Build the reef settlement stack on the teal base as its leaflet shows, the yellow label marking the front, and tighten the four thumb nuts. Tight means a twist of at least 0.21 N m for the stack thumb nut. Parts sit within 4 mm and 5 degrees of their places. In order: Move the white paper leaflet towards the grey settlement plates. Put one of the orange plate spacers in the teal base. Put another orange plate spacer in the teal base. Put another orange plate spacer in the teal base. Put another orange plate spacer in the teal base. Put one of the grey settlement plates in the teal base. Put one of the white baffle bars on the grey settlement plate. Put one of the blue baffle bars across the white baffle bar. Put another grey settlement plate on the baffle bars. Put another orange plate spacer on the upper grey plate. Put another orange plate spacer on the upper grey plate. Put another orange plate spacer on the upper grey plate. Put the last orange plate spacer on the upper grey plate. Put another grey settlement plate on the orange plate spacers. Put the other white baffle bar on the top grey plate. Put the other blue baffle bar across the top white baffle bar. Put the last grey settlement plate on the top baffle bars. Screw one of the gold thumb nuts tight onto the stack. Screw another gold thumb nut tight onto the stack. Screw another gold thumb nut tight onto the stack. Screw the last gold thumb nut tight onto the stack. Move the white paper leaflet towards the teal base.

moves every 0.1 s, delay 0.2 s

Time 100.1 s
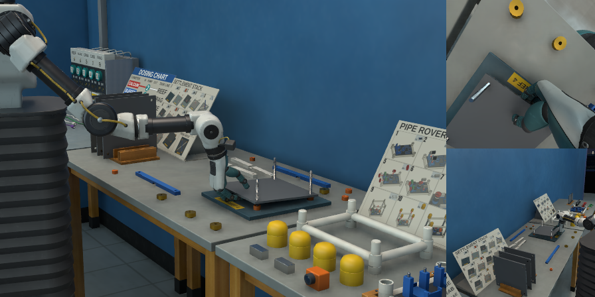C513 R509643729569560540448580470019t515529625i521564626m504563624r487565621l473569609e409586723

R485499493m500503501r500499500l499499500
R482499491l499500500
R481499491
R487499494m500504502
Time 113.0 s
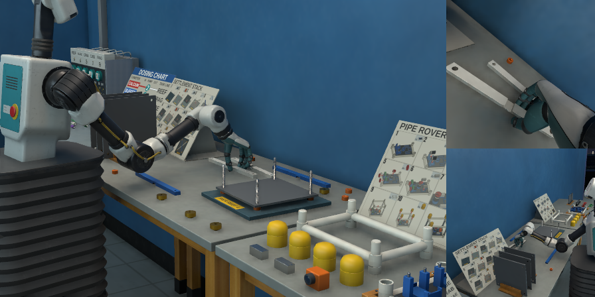C513 R508651833500600500585500553023t515524626i521562626m504563625r487563621l473565609e425628779

Rt500511499m500495500r500495500l500495500
Rt500506499i500498499m500494500r500495500l500495500
Rt501510497i500494498m500499499r500492500l500492500
Rt501515496i500492497m500499498r500499500
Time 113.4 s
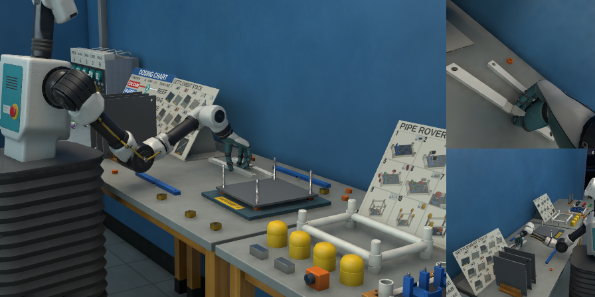C513 R508651833500600500585500553017t515527626i521558627m504558626r487558622l473559609e425628779

R499502500t502519495i500491497m500499498r501498499
Rt501520495m500498499r501497499
R499499500r500498499
R499486500r500498499
R501471497500498500500i499491497r500497499
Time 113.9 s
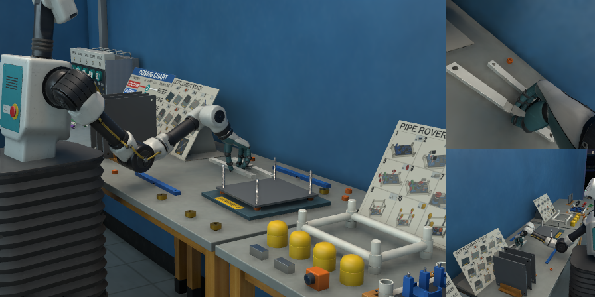C513 R508651833500600500584500553016t515527626i522557626m504558625r488556622l473553609e425628779

R508457485498493503500
R516454470496488506500
R523455459496484507500
R524458454497482507500
